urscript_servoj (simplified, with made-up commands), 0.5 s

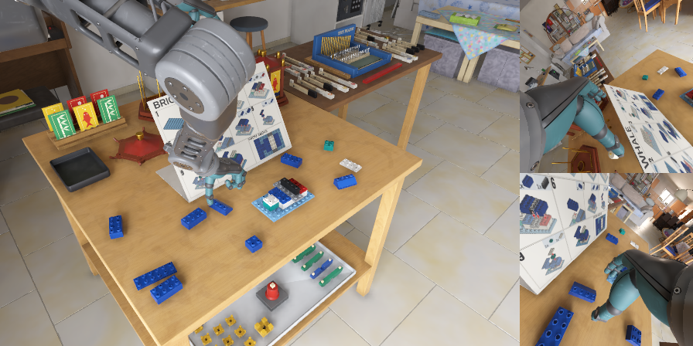R joints 53 67 -122 113 -19 -44 112, 323 -297 80, 0 1 -100, 100 9 0, 80, tips 15 -1 124, 24 94 126, 7 94 125, -10 40 66. L joints 69 17 -84 112 34 -97 88, 457 -51 378, 0 0 -100, -100 0 0, 96, tips 15 12 123, 21 -106 124, 4 -106 125, -13 -107 122. Torso joints 537. Base. Camera -96 -931 747, 51 59 -62, 76 -65 0
right: servoj([0.9324, 1.1685, -2.1264, 1.9792, -0.3401, -0.7708, 1.9514])
right: rq_move(42)
right: set_thumb([0.015, -0.001, 0.124])
right: set_index([0.024, 0.094, 0.126])
right: set_middle([0.007, 0.094, 0.125])
right: set_ring([-0.010, 0.040, 0.066])
left: servoj([1.2039, 0.3009, -1.4599, 1.9555, 0.5938, -1.6983, 1.5289])
left: rq_move(0)
left: set_thumb([0.015, 0.012, 0.123])
left: set_index([0.021, -0.106, 0.124])
left: set_middle([0.004, -0.106, 0.125])
left: set_ring([-0.013, -0.107, 0.122])
set_torso([0.537])
set_base([0.000, 0.000, 0.0000])

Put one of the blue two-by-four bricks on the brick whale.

right: servoj([0.7695, 1.1100, -2.1533, 2.0070, -0.5274, -0.9184, 2.0438])
right: set_index([0.024, 0.095, 0.126])
right: set_middle([0.007, 0.095, 0.125])
right: set_ring([-0.010, 0.041, 0.065])
left: servoj([1.2050, 0.3006, -1.4593, 1.9556, 0.5941, -1.6989, 1.5285])
set_base([0.000, 0.000, -0.0001])
